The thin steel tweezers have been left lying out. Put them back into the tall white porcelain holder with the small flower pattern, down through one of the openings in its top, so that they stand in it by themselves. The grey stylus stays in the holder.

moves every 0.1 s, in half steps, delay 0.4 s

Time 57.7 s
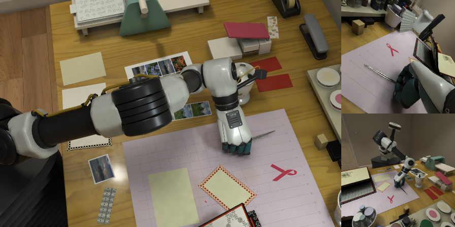C556 R522763397501600500529499404000t518536606i519553607m506544567r490540560l479540554e467671369

R496480476488470511500
R498478474486466511500
R499476476484464512500
R500476477484464512500
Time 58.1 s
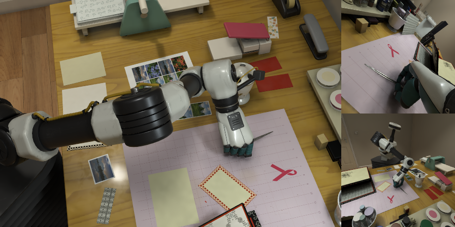C556 R522762394496600496539498408000t518537606i519553608m506544567r490541560l478540554e467673363

R503476480483464511500
R503476483483464511500
R503476486480464511500
R503476489479464509500
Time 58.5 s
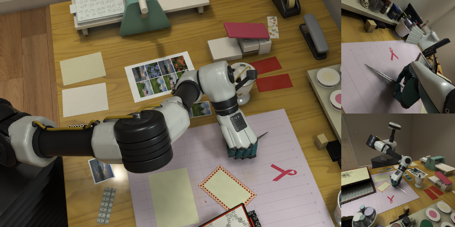C556 R521758389490598486559494419000t518537606i519553608m506544567r490542559l478540554e467679354

R506476492479464507500
R504478496480466508500
R504476499479466507500
R503476500477466505500
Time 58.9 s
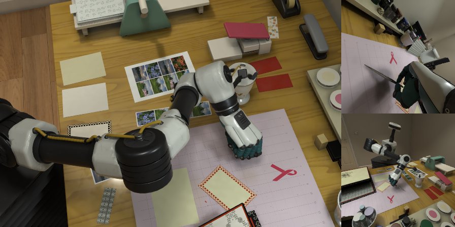C556 R522754385487595471577492437000t518537606i519553607m506544567r490542559l478540554e467684347

R503476503476466504500
R503478506476466504500
R501478510476466504500
R498480513476468501500
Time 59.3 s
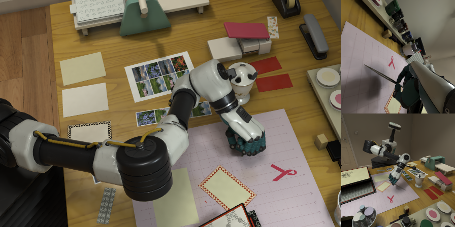C556 R524750383491589455591489459000t518537606i519553607m506544567r490542559l478540554e467687345

R497480514475468499500
R495480515475468499500
R493480518475468499500
R490482521475468497500
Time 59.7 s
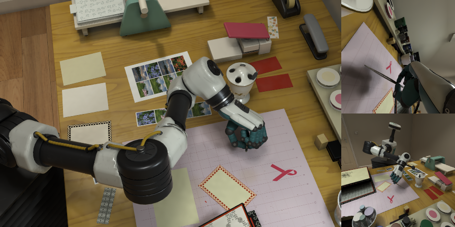C556 R526746384501580440598487484000t518537606i519553607m506544567r490542559l478540554e467688344

R488482522473468495500
R485484522475468494500
R481484524473468492500
R478488524473468492500
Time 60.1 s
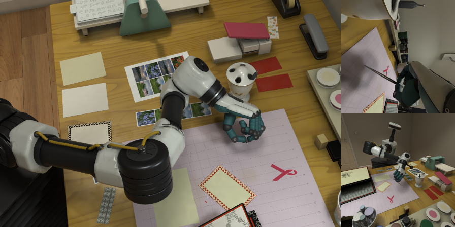C556 R526742387515568429599486508000t518536606i519553607m506544567r490542559l478540554e467689345

R475488524473470490500
R473490524473470490500
R471492522475470488500
R468486522476472487500
